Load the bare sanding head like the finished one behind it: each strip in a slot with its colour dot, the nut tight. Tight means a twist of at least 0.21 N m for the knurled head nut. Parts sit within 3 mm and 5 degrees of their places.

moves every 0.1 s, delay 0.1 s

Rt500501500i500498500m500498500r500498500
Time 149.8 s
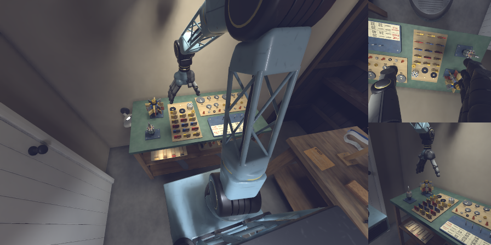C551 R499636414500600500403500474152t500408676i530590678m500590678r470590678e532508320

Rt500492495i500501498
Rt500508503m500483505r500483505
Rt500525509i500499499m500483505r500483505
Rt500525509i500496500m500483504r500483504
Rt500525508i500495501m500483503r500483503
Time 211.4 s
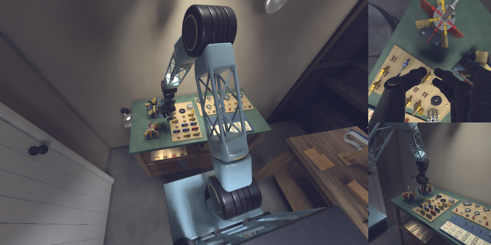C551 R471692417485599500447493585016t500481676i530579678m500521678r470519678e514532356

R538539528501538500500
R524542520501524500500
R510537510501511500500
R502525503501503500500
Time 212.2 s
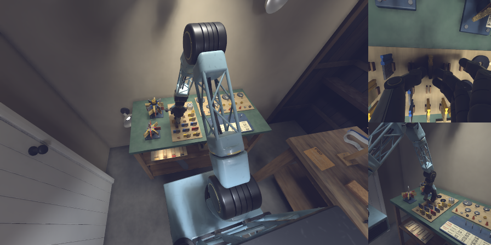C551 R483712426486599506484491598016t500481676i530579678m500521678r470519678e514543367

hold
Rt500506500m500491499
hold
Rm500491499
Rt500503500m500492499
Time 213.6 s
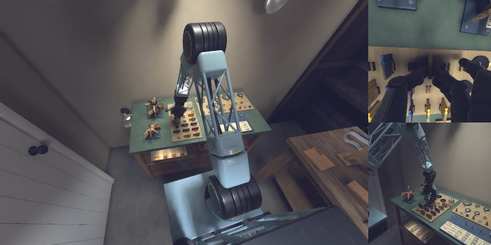C551 R483712426486599506484491598003t500487676i530579678m500513679r470519678e513543367

R500487500
R499471500
R497457501500498500500
R489446505500491500500
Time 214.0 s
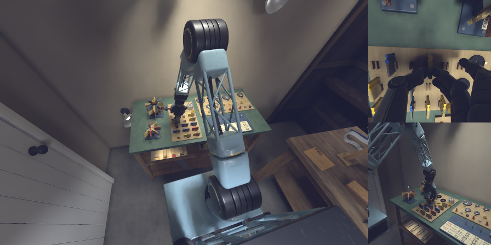C551 R483704426486599507484491598003t500487676i530579678m500513679r470519678e514536361

R478444509500481499500
R464449513500467499500e500490487
R453457515499457500500e499501500
R449473511499451500500
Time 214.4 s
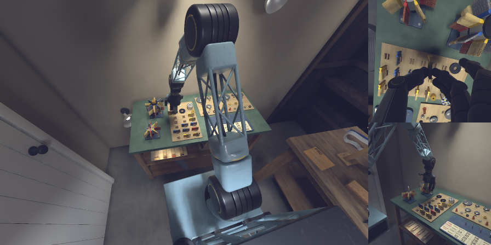C551 R472681430485599502451491587003t500487676i530579678m500513679r470519678e515531355

R450488506500450500500
R452498499500449500500
R453500492499450501500
R455501485499450501500
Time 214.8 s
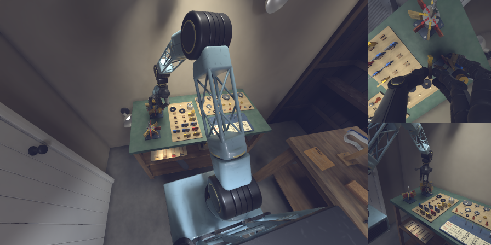C551 R454676432488599492409492540003t500487676i530579678m500513679r470519678e513537361

R458502478500450501500
R460509471500450500500
R463517465500451500500
R466525462500454500500
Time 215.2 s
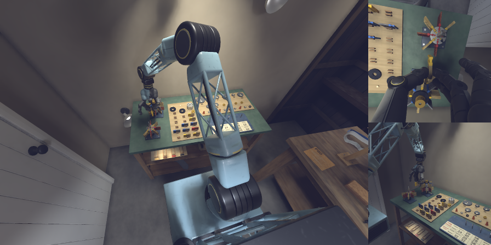C551 R434679421498599484409491460002t500487676i530579678m500513679r470519678e504546367

R472527463500460501500
R482520472500473501500
R491510484500486500500
R498504494500494500500
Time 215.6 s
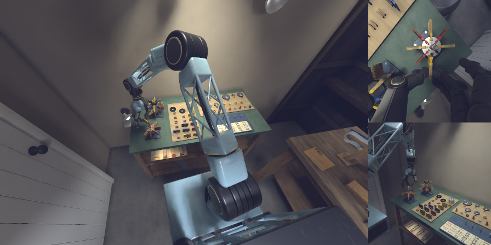C551 R424688408505599485439491421002t500487676i530579678m500513679r470519678e499551368

R499502498
hold
hold
R500501500499501501500
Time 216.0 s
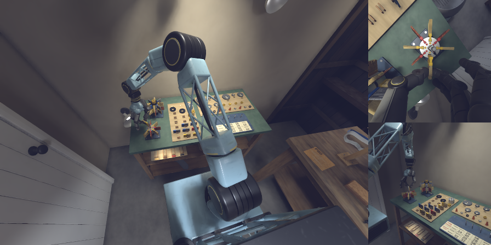C551 R423689407505599485442491419002t500487676i530579678m500513679r470519678e498551368

R500502500498501502500
R501502500498500501500
hold
R499501499
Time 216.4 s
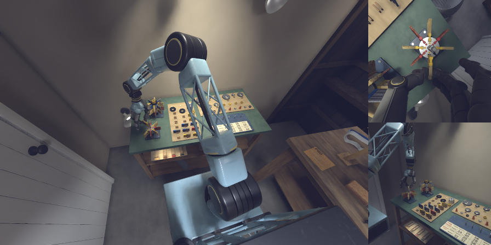C551 R423690407504598483442488419002t500487676i530579678m500513679r470519678e499552369

R500502500
R500504500
R500504500
R500503500
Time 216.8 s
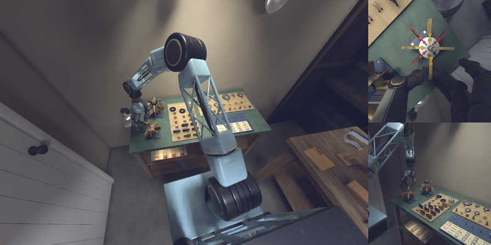C551 R423691407504598483442488419002t500487676i530579678m500513679r470519678e499553370

hold
hold
hold
R500504500
R501508499501500501500
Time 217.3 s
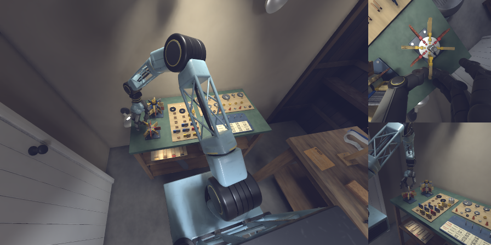C551 R423691407504598483442488419002t500487676i530579678m500513679r470519678e498553370

R501512499
R501514500
R500515500
R500513500
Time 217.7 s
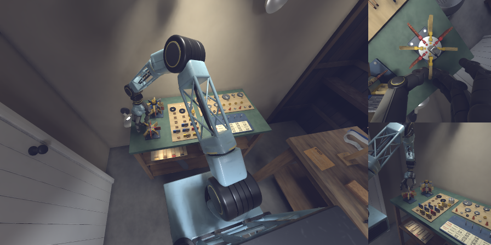C551 R424697407503599484442489419002t500487676i530579678m500513679r470519678e498556372

R500508500
R501505500
hold
hold
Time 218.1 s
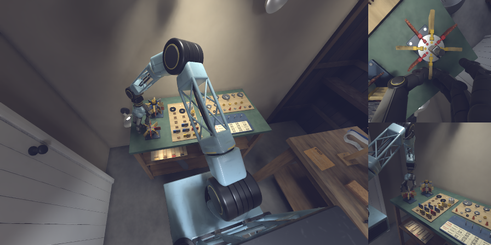C551 R424700407503599484442489419002t500487676i530579678m500513679r470519678e497557372

R500500500
hold
Rt500492500m500508500
Rt500487499m500507499
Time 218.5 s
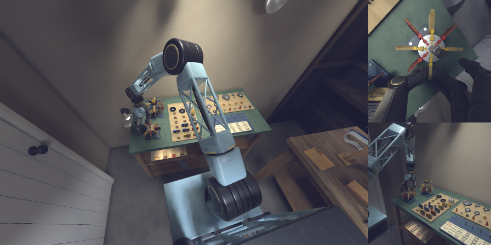C551 R423700407503599484442489419003t500487676i530579678m500513679r470519678e497557372

Rt500488499m500507499
Rt500492500m500506500
Rt500501500m500502500
Rt500504500
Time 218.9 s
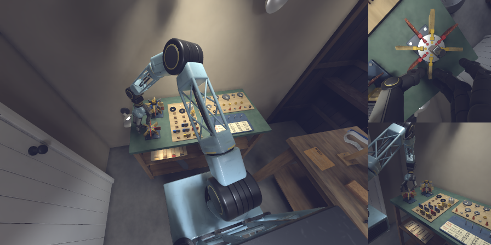C551 R423700407503599484442489419022t500476675i530579678m500521678r470519678e497557372

Rt500505500m500499500
hold
hold
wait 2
R500495500
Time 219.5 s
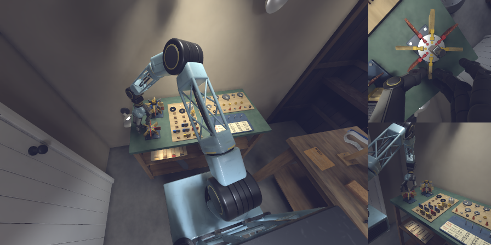C551 R423700407503599484442489419016t500481675i530579678m500521678r470519678e497557372

R501487500
R504472500500502500500
R510458500500506500500
R525451500500517500500
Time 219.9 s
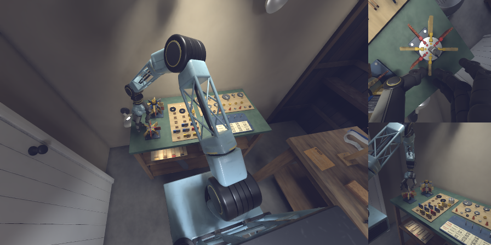C551 R425690407503599484439489422016t500481675i530579678m500521678r470519678e501550368

R542454500499527500500
R555467501499536500500
R562482502499541499500
R565494501499543499500
